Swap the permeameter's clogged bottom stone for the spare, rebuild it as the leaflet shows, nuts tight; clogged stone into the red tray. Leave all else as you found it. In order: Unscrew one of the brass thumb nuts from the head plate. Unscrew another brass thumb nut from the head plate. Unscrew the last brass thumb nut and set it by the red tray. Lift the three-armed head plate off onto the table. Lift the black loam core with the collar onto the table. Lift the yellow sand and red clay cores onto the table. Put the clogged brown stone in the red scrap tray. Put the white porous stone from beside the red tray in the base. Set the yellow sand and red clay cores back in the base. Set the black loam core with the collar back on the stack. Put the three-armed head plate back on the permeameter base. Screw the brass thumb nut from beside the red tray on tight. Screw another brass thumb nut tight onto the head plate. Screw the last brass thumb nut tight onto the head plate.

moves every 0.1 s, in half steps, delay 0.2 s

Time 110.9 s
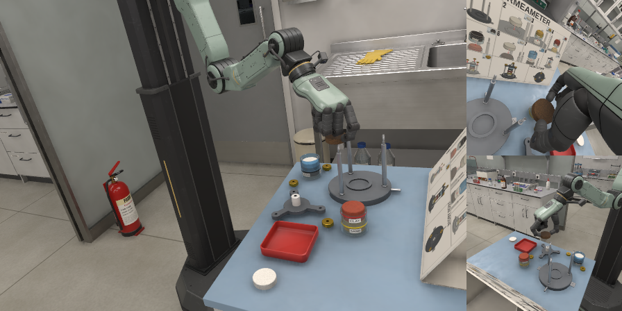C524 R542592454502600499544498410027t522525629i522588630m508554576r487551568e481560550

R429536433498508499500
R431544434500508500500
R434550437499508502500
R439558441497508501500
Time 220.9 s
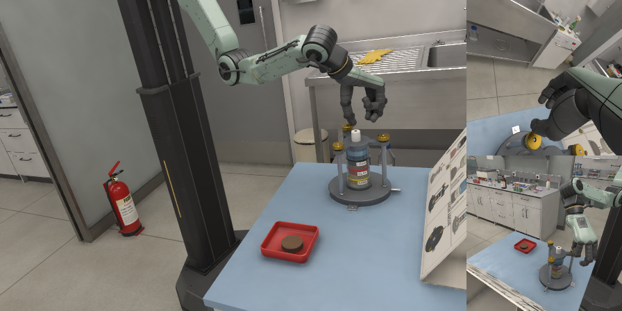C524 R573595492500600500594500534033t521534648i531586650m508586650r487548580e493553543

R460500492t498495500
R461500513t500493501
R473502528t503491502
R489504541t508493502
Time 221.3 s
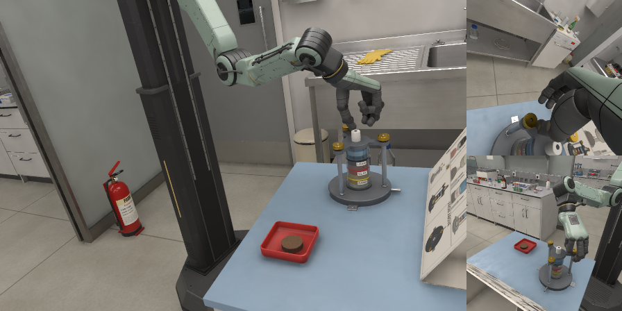C524 R567595489501600499594500535035t511532647i531586650m508586650r487548580e490555543

R509504544t510498501
R530502534t511504500
R542500513t507508500
R542500490t502510499
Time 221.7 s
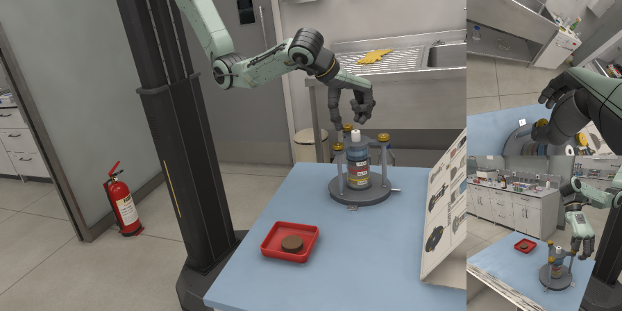C524 R567595497500600499594500535049t521518649i531586650m508586650r487548580e489557547

R532500471t498510499
R513500458t493508499
R492500457t490503500
R471500468t489496501
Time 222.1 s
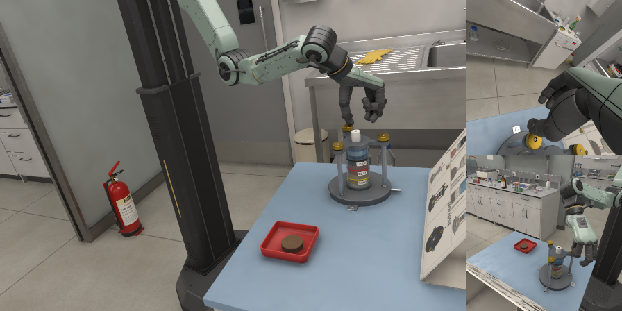C524 R573596493500600500594500534033t528534647i531586650m508586650r487548580e493554543

R460502487500500500500t491491501
R456502509t495487502
R468502529t500486502
R487504542t506489502
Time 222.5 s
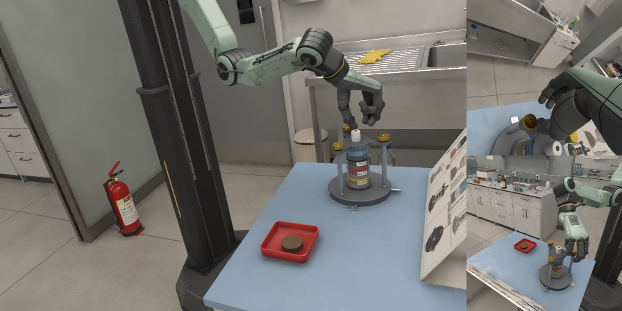C524 R567595489500600499594500534034t511533647i531586650m508586650r487548580e490555542

R510504542t509495502
R531502531t509501501
R543500511t506505500
R542500490t503510499
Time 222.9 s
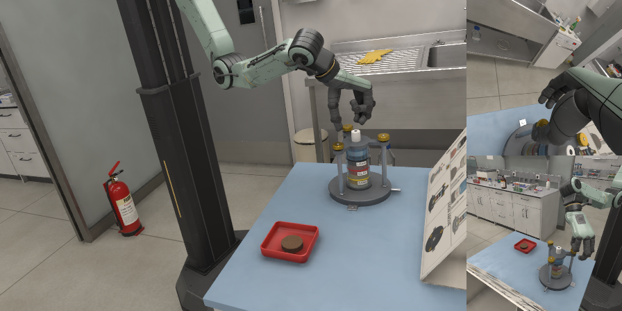C524 R568596497500600500594500534052t522515650i531586650m508586650r487548580e489557547

R532500471t498513499
R515500459t492511499
R497498456t489512499
R480500461t483508499
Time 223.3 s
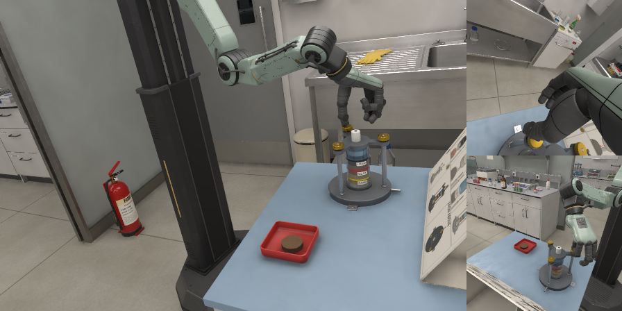C524 R572596493499600501594501533039t539528648i531586650m508586650r487548580e493554543

R468500471t480498501
R457502495t480488502
R460502515t481479504
R474500531t484469506
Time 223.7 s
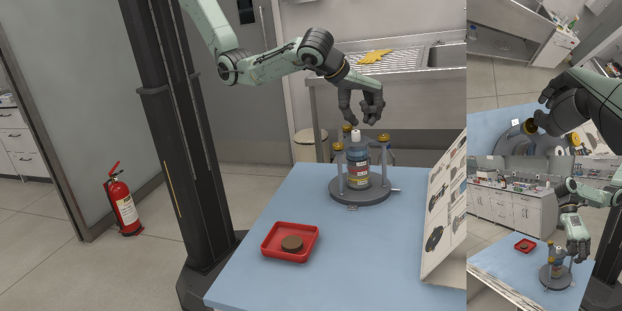C524 R568596490500600500594500534014t523552642i531586650m508586650r487548580e490555543

R493500531t490461507
R511500521t496457507
R526506505t500458505
R535510487t503461503
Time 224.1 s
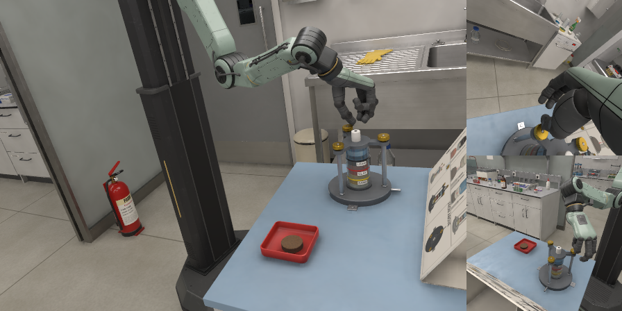C524 R568595497501600499594500535027t510540645i531586650m508586650r487548580e489557547

R529512468t504466501
R509514448t501473500
R482514444
R454514457t496477500
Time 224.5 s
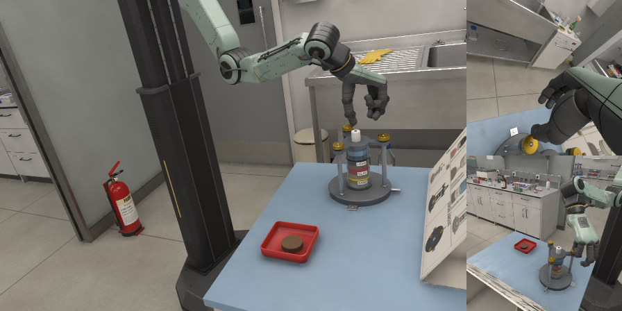C524 R575594493499600499594501534044t521523648i531586650m508586650r487548580e495553542

R447506487t501491500
R459496519t502518501
R474498529t503524500
R485500512t502522500
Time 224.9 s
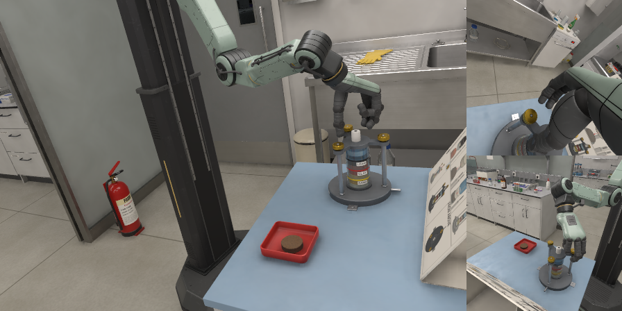C524 R565596489500600500594500534063t517504649i531586650m508586650r487548580e490555542

R493502491t501512499
R498502482
R501500485
hold
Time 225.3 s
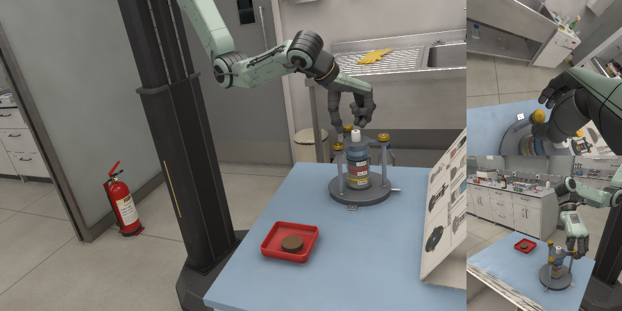C524 R564596488500600500594500534040t519526649i531586650m508586650r487548580e489555543

hold
hold
hold
R501500509
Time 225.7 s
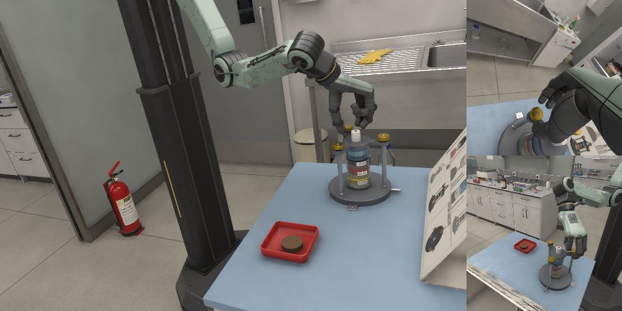C524 R564596489500600500594500534040t519527649i531586650m508586650r487548580e489555542

R504498523
R508498535
R513500541
R524502534t503505500
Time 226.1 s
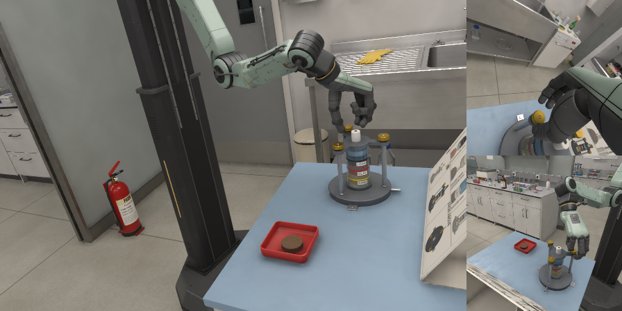C524 R565596493500600500594500534046t517521649i531586650m508586650r487548580e488556545

R537500520t502509499
R545500500t500510499
R544500478t497510499
R527500457t494507499
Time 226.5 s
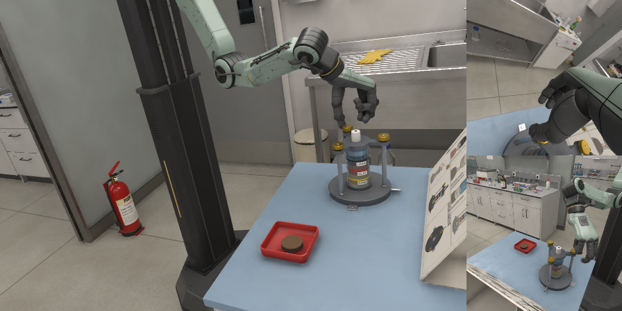C524 R570596497499600500594501534042t525525649i531586650m508586650r487548580e491556547

R501500445t494503499
R473500458t498498500
R456500482t500496501
R457498512
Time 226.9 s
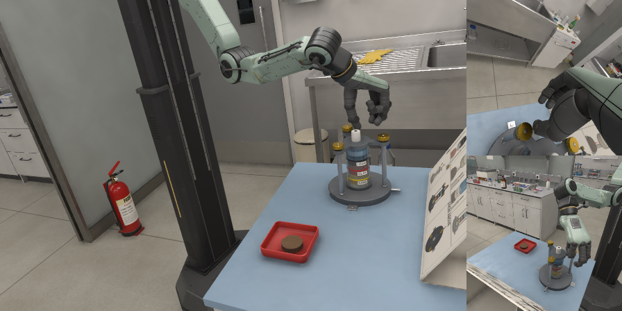C524 R572596488500600500594500534036t519531648i531586650m508586650r487548580e493552540

R469500533t501497500
R487502542
R505502544t504502500
R523502536t505505500
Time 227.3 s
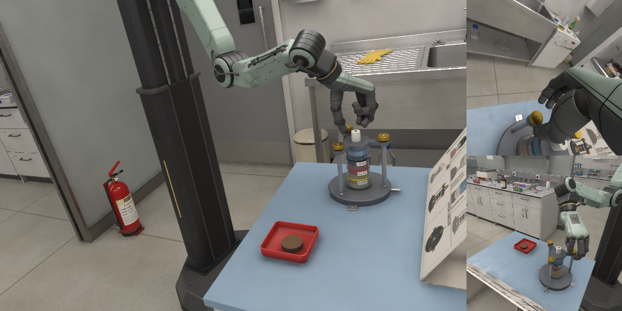C524 R564596492500600499594500534045t516522649i531586650m508586650r487548580e488556545

R539500523t504508499
R546500502t501511499
R544500478t498510499
R527500457t495507499
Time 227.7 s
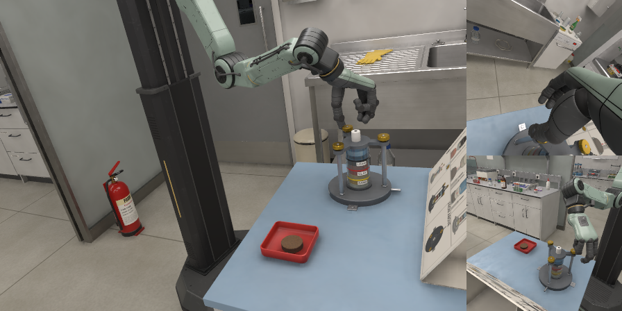C524 R570596497500600500594500534042t525525649i531586650m508586650r487548580e491556547

R502500448t494502500
R475498459t496499500
R456498482t498496500
R458498510t500496500
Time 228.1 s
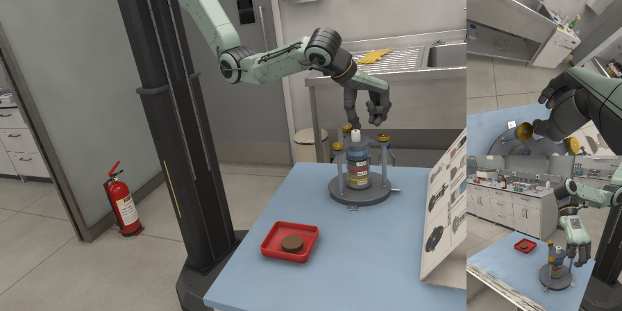C524 R570596487500600500594500534036t519531648i531586650m508586650r487548580e493552540

R469500533t501496501
R489500543t503498501
R504502546
R523502536t506504500
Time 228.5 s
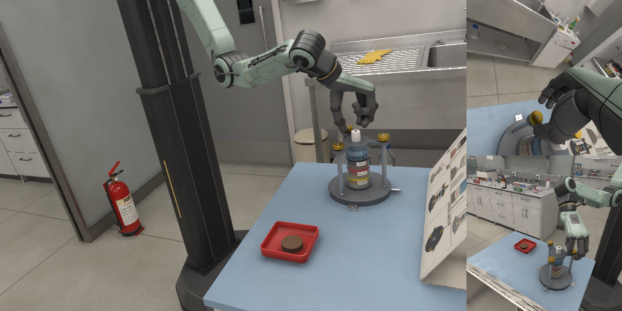C524 R565596493500600499594500534046t516520649i531586650m508586650r487548580e488556545

R539500521t504508499
R547500500t501509499
R544500480t497509499
R526498458t494506499
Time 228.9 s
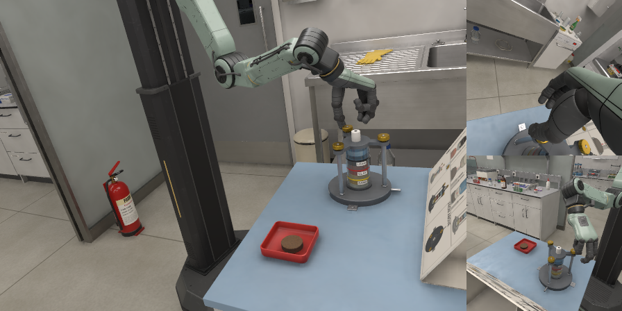C524 R570596497499600500594501534042t526524649i531586650m508586650r487548580e491556547

R506498444t489505499
R477500453t488499499
R457500478t494497500
R456498509t500496501
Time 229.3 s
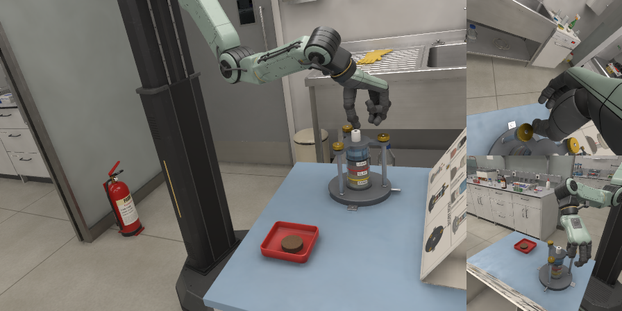C524 R570597487500600500594500534036t518531648i531586650m508586650r487548580e493552540

R465498532
R476500536
R483502528t504502500i500499500m500499500
R489504502t502506499i500498500r500500499
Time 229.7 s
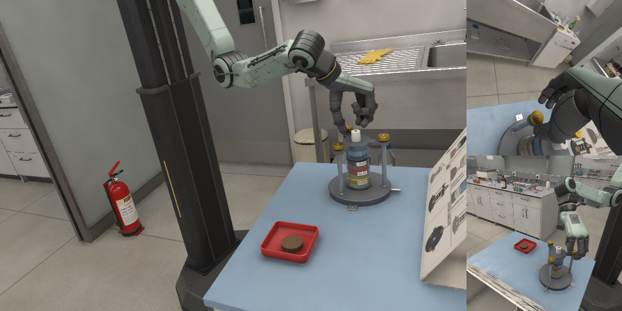C524 R563596492500600500594500534042t517525649i531586650m508586650r487548580e488557545

R489504477502494501500t501509498i500496499m500497499r500501497
R494504476502464501500t500501500i500499500m500499500r500501500
R500502489500430500500r500500501
R501498498500438500500t500496501
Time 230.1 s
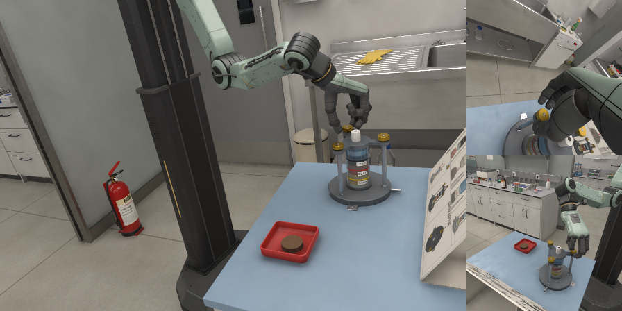C524 R561597490500600500589500545032t520532648i531583649m508584649r487549578e489555542

R502498501500472500500
hold
Rt500501500
Rt500504500i500496500m500497500
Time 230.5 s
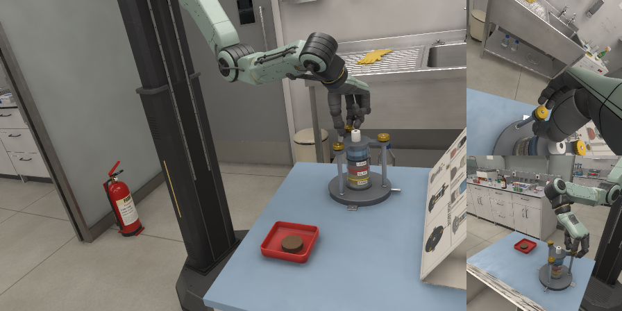C524 R562597490500600500573500568036t519529649i531584650m508584650r487548580e494549535

Rt500505500i500495500m500493500
Rt500505500i500495500m500496500
Rt500504500i500495500m500495500
Rt500504500i500495500m500496500
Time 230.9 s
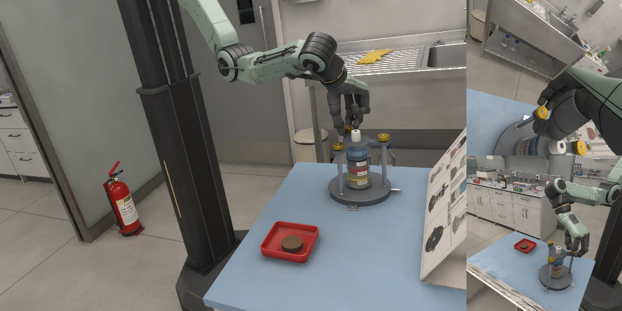C524 R561597490500600500573500568026t520534649i531579650m508579650r487548580e494549535

Rt500505499i500497499m500497499r500500499
Rt502523492i498489496m499490496r500500497
Rt504536485i497482493m499484492r500500496
R500498500500524500500t504533486i498483494m499485493
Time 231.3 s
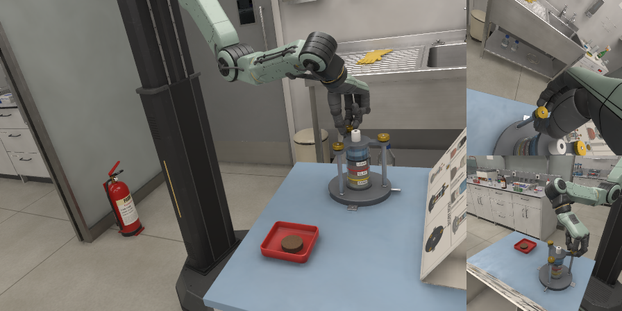C524 R561597490500600500573500568020t519537648i531576650m508576649r487548579e494549535

R502498501500560500500t505532486m499485493r500500496
R501498503500580500500i497483494
R501498503498584499500t506529488i496484494m500487495r500500497
R501498503498582499500t505525491i496486496m500489496r500501497
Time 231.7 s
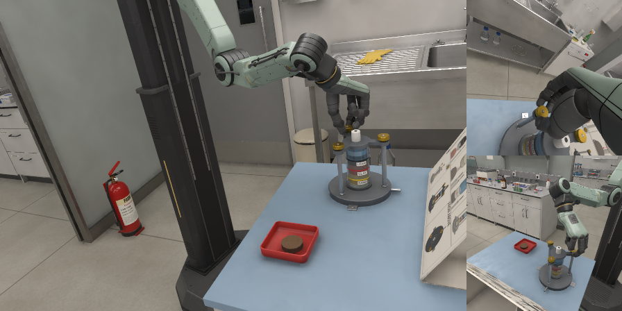C524 R561597490500600501596500529017t518539647i532575649m507575648r487548574e487556543

R502498501498580499500t506523492i497487496m500490496r500501497
R502498501498576499500t506521493i498489497m500490496r500501497
R500498500498570499500t506519494i498491497m500492497r500501497
R501500498498566499500t506516495i498492497m500493497
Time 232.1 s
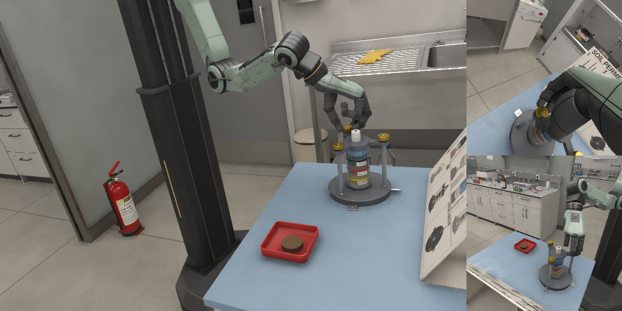C524 R561597490500600500597500477018t517538647i531575649m508576649r487549571e480563558

R501500498500566500500t506515496i498493498r500501498
R500498500500566500500t506516495r500502499
R500500500497566501500t507519494i498491497m500492497
R500500500497564501500t508520494i498490497
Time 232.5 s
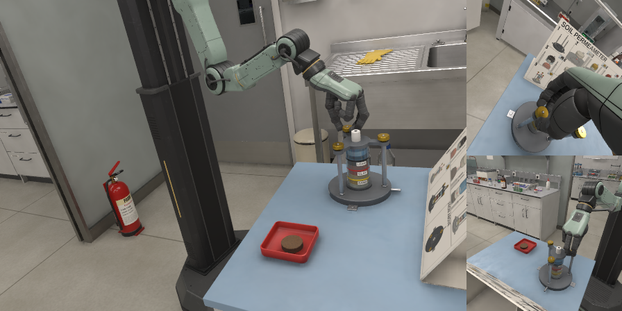C524 R561597490500600500570500429018t517538648i531576650m508575649r487551568e478565566

R502498501500544500500t508523493i498486496m500491497
Rt509523493
R504500501t510522493m499492498
Rt511520494i497489496m499494498
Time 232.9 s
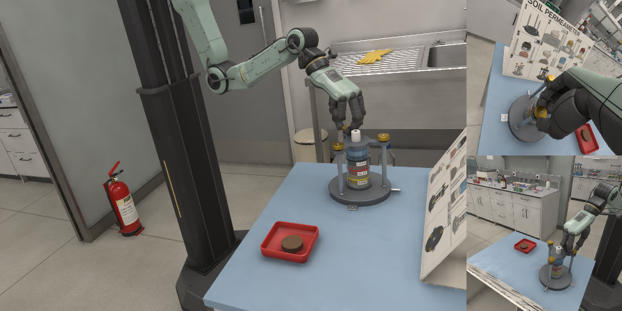C524 R561597490500600500550500413017t515538648i531575650m508573648r487552568e479565568

Rt510516496i498492498m500496499
Rt504507499i499496499m500499499
R503500503500498500500t499500500i501500500m501500500
Rm500501500
R501502503502500501500t501500500i500501500
Rt501499500m500501500
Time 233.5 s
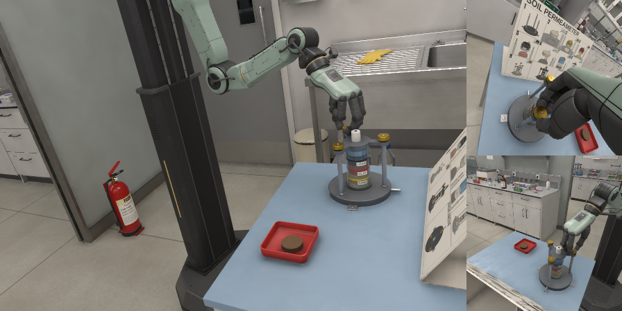C524 R561597490500600499550499414020t514536648i532576650m508574649r487552568e479565568

R501500503t502498500i499503500m500502500
R502482501500498500500t502494500i499507500m500507500r500499502
R499460502t504493500i499508500m500509500r500498506
R498440512500488500500t503495500i500505500r500499506
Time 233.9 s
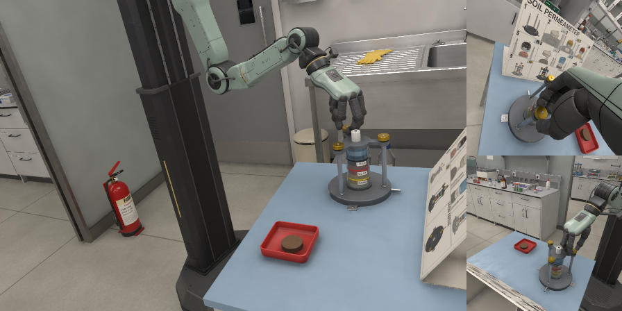C524 R561596490500600500550500414023t515535648i531578650m508577649r487552568e480565567

R499428527502472501500t503499501i500499500m500501501r500499507
R499428538502464501500t502498501i500501500m500501501r500499506
R497432544500464500500t501495501i500505500m500504501r500498505
R496444541502468501500t501491500i500509500m500509500
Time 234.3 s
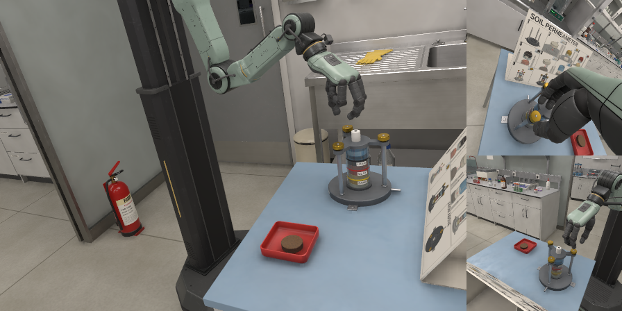C524 R561583494500600500562499421035t518529649i531583650m508584650r487550575e481565566

R498456535502474501500t500491500i500508500m500508500
R499474521502484501500r500500501
Rm500502500
hold
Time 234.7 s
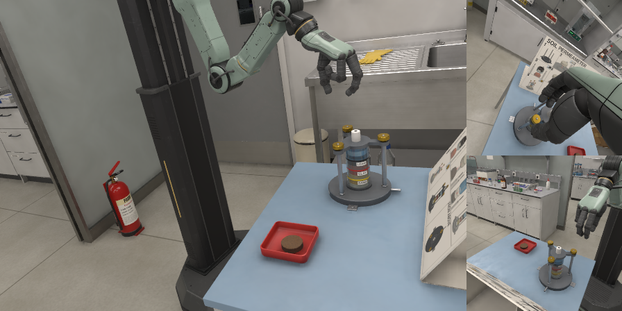C524 R561571503501600499577499436052t519520649i531592650m508592650r487548579e482564565

R500500500
hold
hold
hold
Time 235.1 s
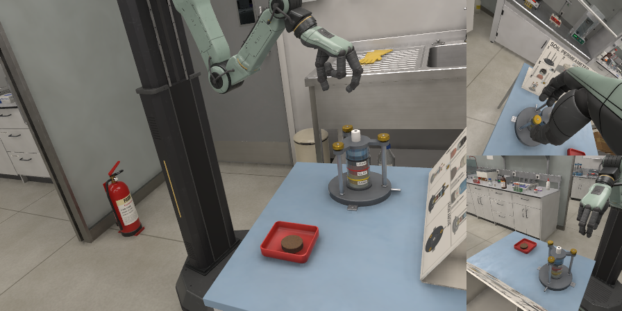C524 R560571503500600500578500437055t519519649i531593650m508593650r487548580e482564565

hold
hold
hold
hold
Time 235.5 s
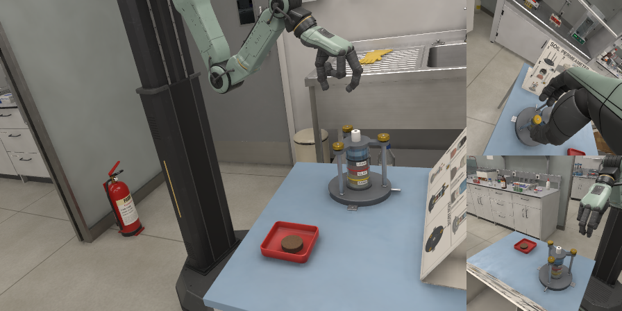C524 R560571503500600500578500437055t519519649i531593650m508593650r487548580e482564565

hold
hold
hold
hold
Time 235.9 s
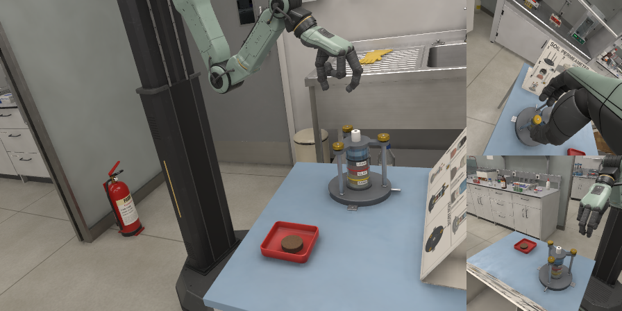C524 R560571503500600500578500437055t519519649i531593650m508593650r487548580e482564565

done
